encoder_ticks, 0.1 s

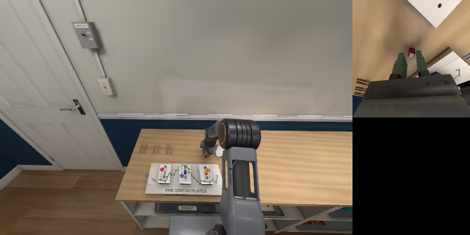R joints 5 40 101 0 39 40, 527 -42 42, 0 0 -100, -70 -71 0, 24. Torso joints 488. Base. Camera 27 167 731, 80 0 -60, 1 -100 0
2107,2505,3194,2047,2495,2498,24,488,0,0,2048

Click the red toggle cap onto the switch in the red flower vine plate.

2107,2511,3193,2048,2490,2727,24,488,0,0,2048
